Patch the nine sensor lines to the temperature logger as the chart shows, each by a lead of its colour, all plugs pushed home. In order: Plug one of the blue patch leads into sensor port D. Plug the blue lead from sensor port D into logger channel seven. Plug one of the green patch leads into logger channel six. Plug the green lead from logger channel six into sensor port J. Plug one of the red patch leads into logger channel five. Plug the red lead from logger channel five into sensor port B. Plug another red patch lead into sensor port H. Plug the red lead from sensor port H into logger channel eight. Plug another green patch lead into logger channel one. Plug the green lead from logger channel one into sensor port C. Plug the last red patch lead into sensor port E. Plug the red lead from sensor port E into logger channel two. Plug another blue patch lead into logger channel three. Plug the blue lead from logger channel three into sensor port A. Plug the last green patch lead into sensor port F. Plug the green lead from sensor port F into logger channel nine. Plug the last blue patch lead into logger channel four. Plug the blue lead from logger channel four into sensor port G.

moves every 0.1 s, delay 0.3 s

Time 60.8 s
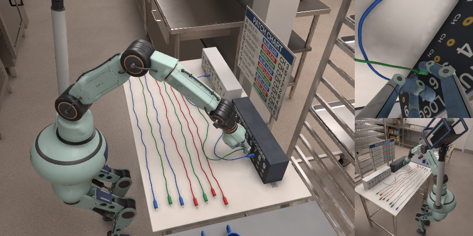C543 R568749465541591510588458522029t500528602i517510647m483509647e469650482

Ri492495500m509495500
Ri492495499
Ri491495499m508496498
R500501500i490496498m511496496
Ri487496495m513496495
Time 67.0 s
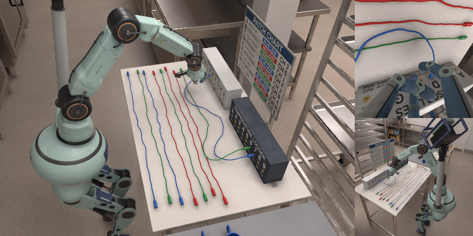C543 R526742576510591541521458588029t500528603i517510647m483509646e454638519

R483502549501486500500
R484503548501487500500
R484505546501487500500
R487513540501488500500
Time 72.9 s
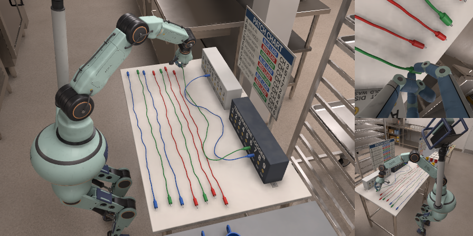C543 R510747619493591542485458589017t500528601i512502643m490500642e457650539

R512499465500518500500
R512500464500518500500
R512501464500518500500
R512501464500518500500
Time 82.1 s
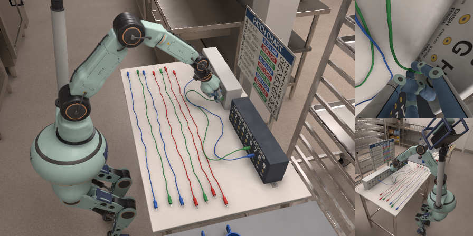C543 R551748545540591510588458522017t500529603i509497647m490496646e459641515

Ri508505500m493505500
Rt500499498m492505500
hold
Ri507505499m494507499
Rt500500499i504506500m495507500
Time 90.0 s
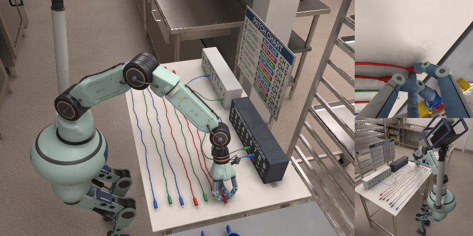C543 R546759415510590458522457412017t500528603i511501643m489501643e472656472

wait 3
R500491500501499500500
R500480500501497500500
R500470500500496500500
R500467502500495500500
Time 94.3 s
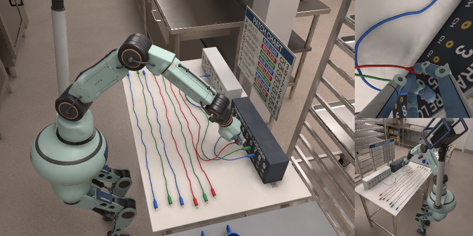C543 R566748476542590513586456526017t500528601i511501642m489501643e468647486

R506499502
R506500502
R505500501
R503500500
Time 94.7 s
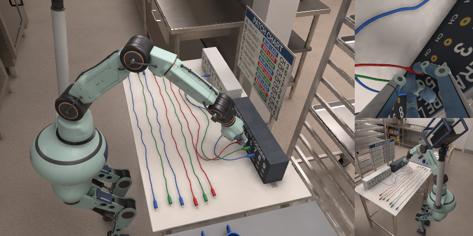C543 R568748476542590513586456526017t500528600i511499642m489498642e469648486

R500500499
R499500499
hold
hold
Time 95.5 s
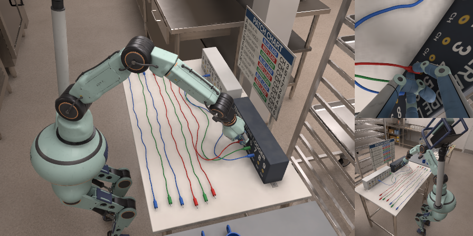C543 R569748476543590513586456526017t500528600i511500642m489498642e469649486

R499500500t500500501i505506503m495507503
R499500500t500500501i500505504m499507504
Ri497503503m503505503
Rt500500499i497502503m503503503
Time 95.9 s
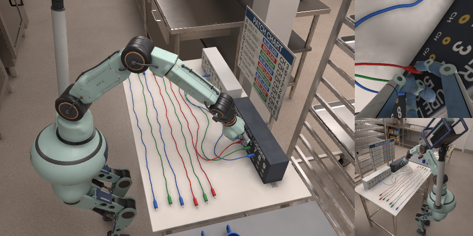C543 R569748476543590513586456526028t500528601i518504641m481502641e469649486

Rt500500498
hold
hold
R494501499500501500500m501500500
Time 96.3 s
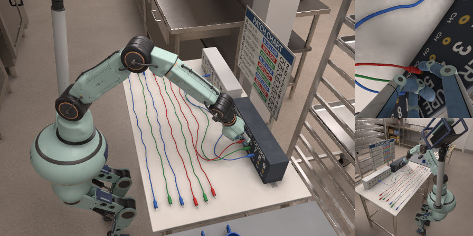C543 R569748476543590513586456526029t500528601i517509645m482509646e469649486

R489502497500503501500t500500501
R489501497499503502500
R491501498499503502500t500500502
R495501499
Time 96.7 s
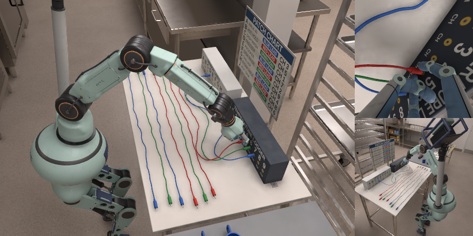C543 R567749476542590512586456524029t500528600i517509646m483509646e468647486

hold
hold
hold
Ri492496500m508496500
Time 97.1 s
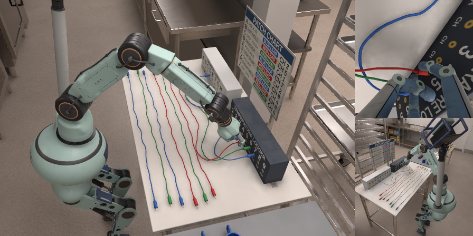C543 R564749475541591510588458522028t500528602i517509646m483509646e467646486

hold
Ri492496500m508495500
Ri494497500m506496500
Ri492496500m509495499
R500500500i491497499m510496498
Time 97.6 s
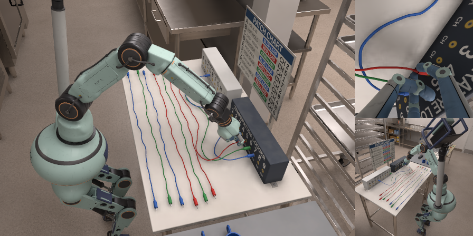C543 R564749475541591510588458522019t500528602i511506647m489506647e467646486

Ri490497498m513496496
Rt500500498i487497495m514497493
Ri486497493m512499494
Ri489500494m508503495
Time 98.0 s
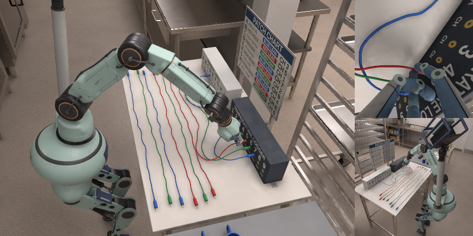C543 R564749475541591510588458522015t500528602i509504649m492503649e467646486

hold
hold
R501499500
R502498501
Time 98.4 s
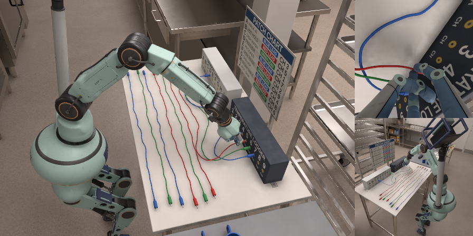C543 R564749475541591510588458522015t500528600i508504648m491504648e467646486

R504498502
R507498502
R508499502
R509499502
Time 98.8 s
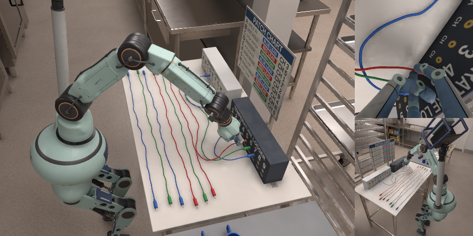C543 R564749475541591510588458522015t500528600i508503647m490503647e467646486

R509499502
R509500503i499508500m505507500
Ri498514501m507513501
Ri500517501m506513501
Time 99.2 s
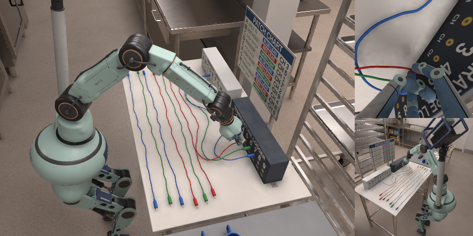C543 R566748475541591510588458522014t500528600i508498646m490499646e468647486

R505500501t500500501i499516502m505514502
Ri498516502m505514501
Rt500500502i505513501m495512501
Ri504511499m496511499
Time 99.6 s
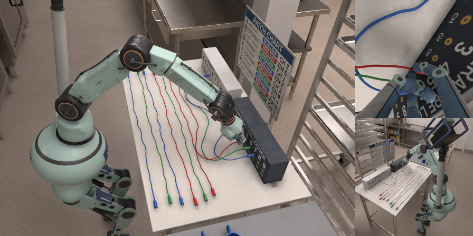C543 R567748476541591510588458522015t500528600i510502646m492500646e468648486

Ri505510499m495510500
Rt500500498i508501499m493507499
Ri505496500m489500498
Ri503495501m492497500
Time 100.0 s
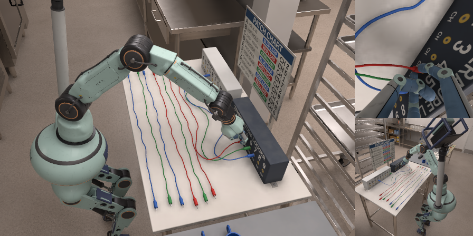C543 R568748476541591510588458522025t500528603i514512645m488510646e469648487

Ri499497501m498497501
Ri498499501m503499502
Rt500500501i498501501
Rm503501500
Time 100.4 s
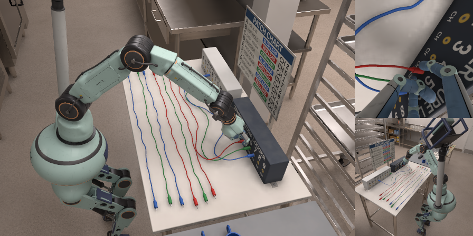C543 R568748476541591510588458522031t500528600i519508646m479509645e469648486

Rt500500502i499501500
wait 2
R495493499500498500500
R488485499500496500500
R481480506500493500500
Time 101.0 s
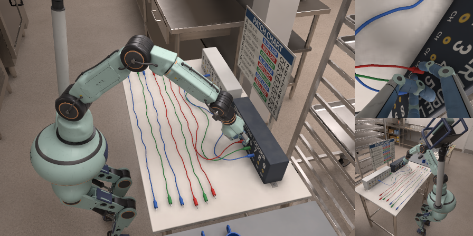C543 R568748476541591510588458522028t500528602i516510647m483509646e469648486

R477481518500489500500
R476489532500487500500
R478497542500486501500
R479501547500486501500
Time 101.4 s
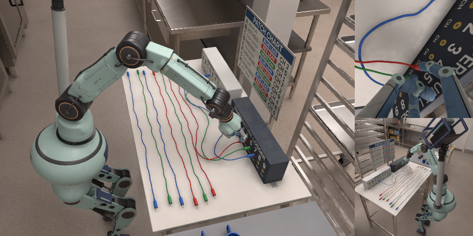C543 R562741478541590513585457530028t500528602i516510647m483509646e462641488

R479502549500486500500
R479501547501485500500
R478501548501485501500
R478501548500485501500
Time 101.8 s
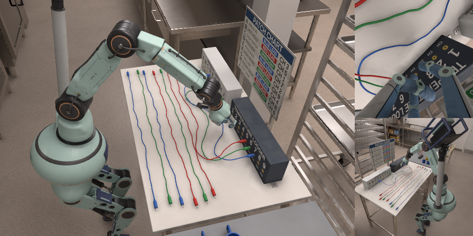C543 R552740497537591521577458547028t500528602i516510647m483509646e456636494

R479502548500486500500
R478501549501486500500
R479501547501486501500
R479501548500485501500
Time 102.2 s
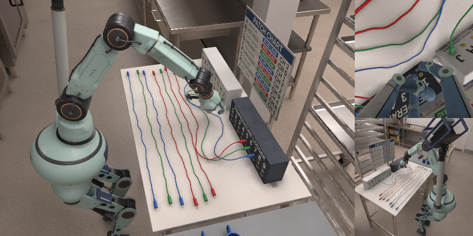C543 R542741519531591529565458563028t500528602i516510647m483509646e452633500

R478502548500485500500
R478501548501485500500
R479501548501485500500
R479501548501486501500
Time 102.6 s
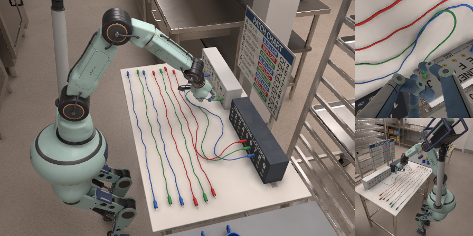C543 R533741540524591534550458576028t500528602i516510647m483509646e449632506

R479501549500486501500
R478501549500485500500
R479502547501485500500
R479501547501486500500
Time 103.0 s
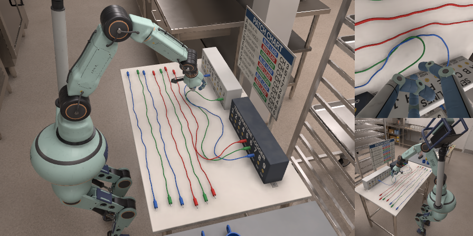C543 R523742562515591539532458585028t500528602i516510647m483509646e449633513

R479501548501486500500
R479501548501486500500
R479501548500486500500
R479503548500486501500
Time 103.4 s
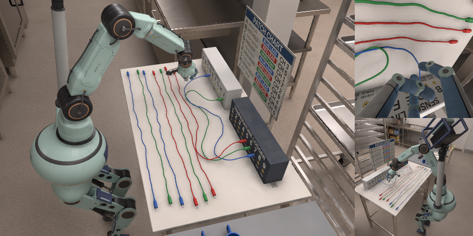C543 R514742583507591542512458590028t500528602i516510647m483509646e449635521

R480505546501486501500
R484514538501487500500
R489522528501489500500
R494522517501492500500
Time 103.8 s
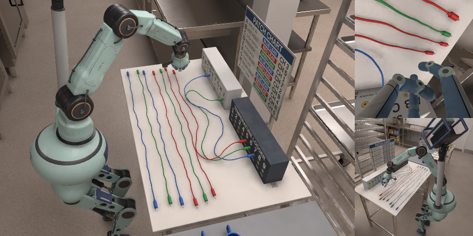C543 R504743605497591542493458591028t500528602i516510647m483509646e451641531

R498517508501496500500
R500509503
R500503500500499500500
hold
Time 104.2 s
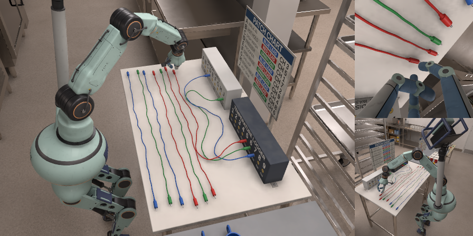C543 R500752616491591541480458588028t500528602i516510647m483509646e454648538

hold
R500500500
R500502500
R499505500
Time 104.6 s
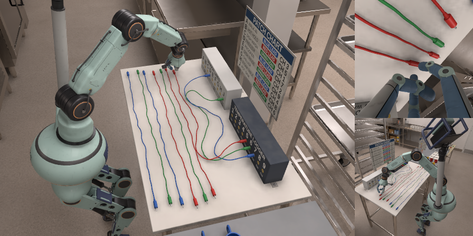C543 R500753616490591541479458588028t500528602i516510647m483509646e455649538

R499506500
R500506500
R500506499
R500506499
R500505500
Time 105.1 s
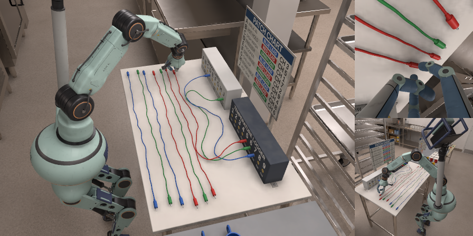C543 R499755616490591541479458588028t500528602i516510647m483509646e455649539

R500505500
R500505500
R500504500
R500503500
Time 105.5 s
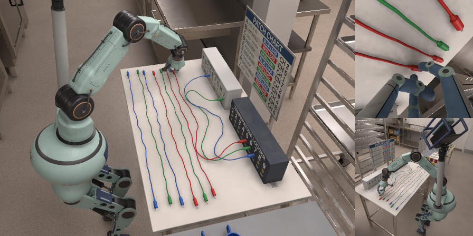C543 R499758616490591541479458588028t500528602i516510647m483509646e456650540

R500502500
R500502500
R500502500
R500500500
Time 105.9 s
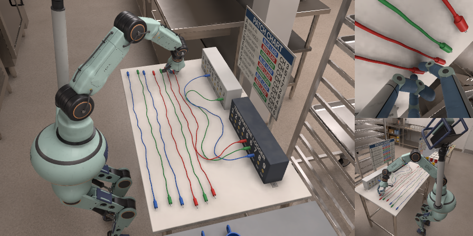C543 R499760616490591541479458588028t500528602i516510647m483509646e456651540

Ri501499501m500500501
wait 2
Ri501499500
Rm500500499
hold
Ri502499499
R500500501
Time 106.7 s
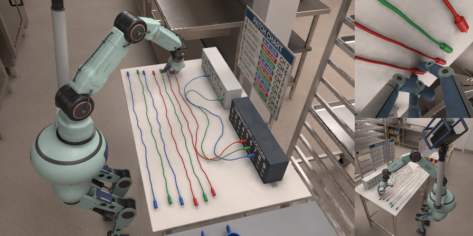C543 R499760616490591541479458588028t500528602i516509647m484509646e456651540

hold
R500499500i500501501
Ri499501501
R500500500i492497501m507496501
Ri483491491m516491491
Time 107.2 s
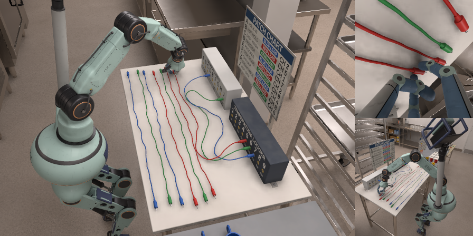C543 R499759616490591541479458588029t500528602i518509646m483510646e456651540

Ri483491491m516491491
Ri484491490m516491490
Ri482495489m517495489
Ri482497489m519498489
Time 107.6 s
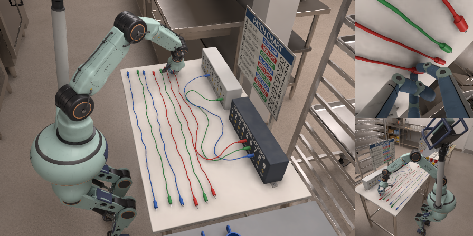C543 R499759616490591541479458588018t500528602i512503644m489503644e456651540

Ri482498490
hold
Rt500500498
hold
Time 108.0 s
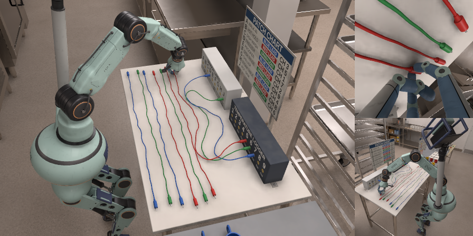C543 R499759616490591541479458588017t500528603i511502643m490501643e456651540

hold
R500491500500501500500
R500481500500502500500
R499472500500503500500
R500469500500505500500
R503472499500508500500
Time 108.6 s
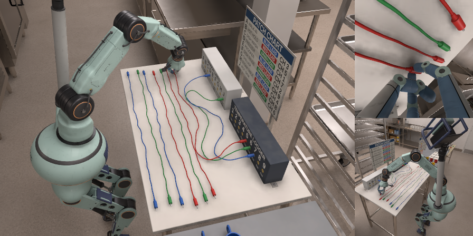C543 R499755616491591541480458588017t500528600i511502643m490501643e455649539

R505476499500512500500
R507486498500516500500
R508495498500518500500
R508499499500517500500
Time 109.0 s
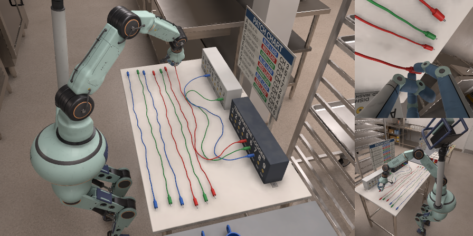C543 R501743616496591542491458590017t500528601i511502643m490501643e450643535

R509499499500517500500
R509499498500518500500
R508499498500518500500
R508499499501518500500
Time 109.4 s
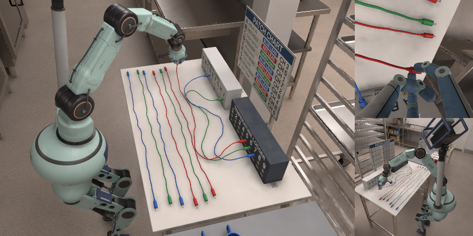C543 R505742615507591542515458589017t500528600i511502643m490501643e449641534

R509499499501519500500
R509499498500518500500
R509499498500518500500
R509499499500518500500
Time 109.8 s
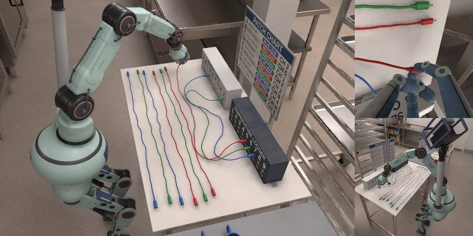C543 R509741614518590539540457581017t500528600i511502643m490501643e447640534

R509499499500518499500
R509499499500518499500
R509499499500518500500
R509500499500518500500
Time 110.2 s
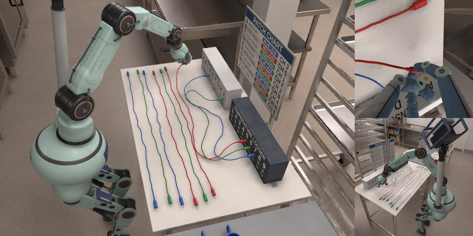C543 R513741613529590532560457567017t500528601i511502643m490501643e447640536

R509500499500518500500
R509500499500518500500
R511501499500518500500
R516507501500516500500
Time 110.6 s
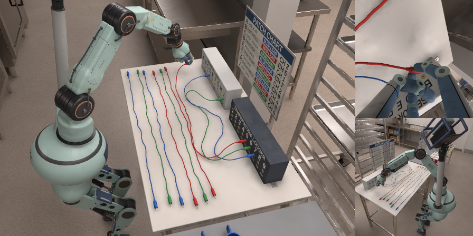C543 R517741613536590523576457549017t500528600i511502643m490501643e447642538

R520512504500513500500
R519513505500509500500
R515510504500505499500
R508506501
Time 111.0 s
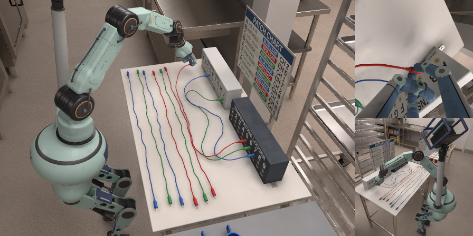C543 R524744613540590514586457529017t500528601i511502643m490501643e450648543

hold
R500500500500500500500
hold
hold
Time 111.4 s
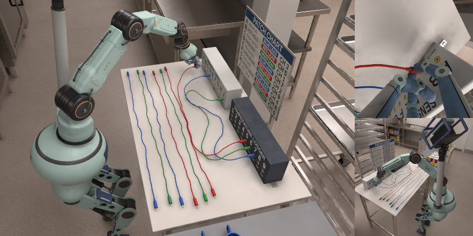C543 R529746614542590512587457525017t500528600i511502643m490501643e453652546

R504503501500501499500
R508505501
R510505502500501499500
R509503502
R507501502
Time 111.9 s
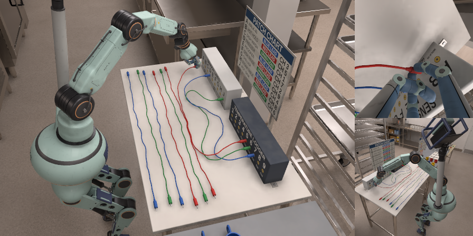C543 R530747614542590511587456524017t500528600i511502643m490501643e454654546

R506500502
R505500501
R506500501
R506499502
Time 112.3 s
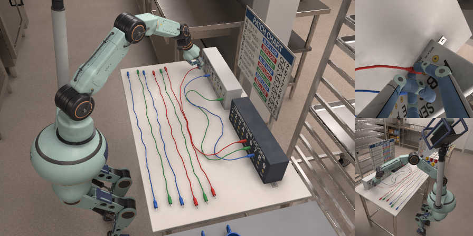C543 R533748615543590511586456524017t500528601i511502643m490501643e455656547

R506500502
R505500501
hold
R500500500
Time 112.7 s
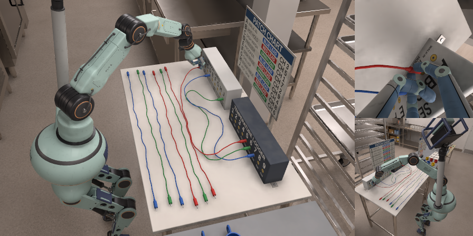C543 R535748615543590511586456524017t500528600i511500643m490499642e456658548

R499501500
R499501500
hold
hold
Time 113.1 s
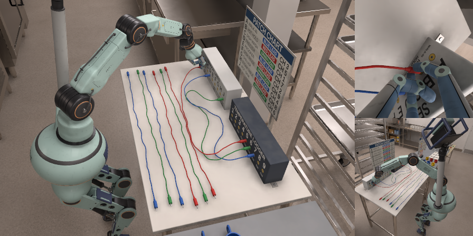C543 R536748615543590511586456524017t500528601i511500643m490499642e456658548

Ri501503498m498503499
Ri508504499m492504499
Rt500500501i508504499
Ri508504498m492504498
Rt500500502i505505502m494506503
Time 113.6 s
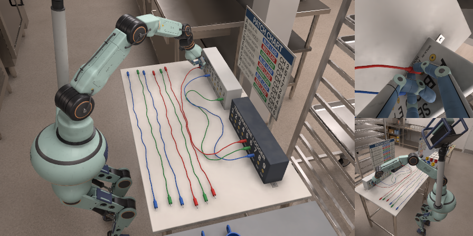C543 R536748615543590511586456524019t500528600i512501642m488500642e456658548

Ri500504504m499505504
Ri496502503m504503503
Rt500500498i496501503m504502503
Ri498501502
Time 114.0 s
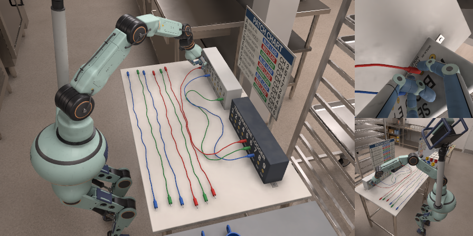C543 R536748615543590511586456524031t500528602i520507642m480506642e456658548

Ri499501502
hold
hold
R494500498500501501500t500500501
